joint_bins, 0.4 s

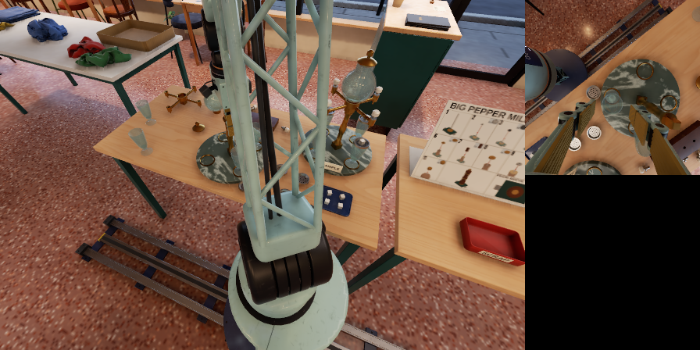R joints 52 16 138 0 26 -96, 318 -367 206, 0 0 -100, 70 -71 1, 78. Torso joints 54. Base. Camera 8 141 727, 24 -58 -78, -93 -38 0

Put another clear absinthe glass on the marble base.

106 123 105 128 156 150 114 128 128 128 128
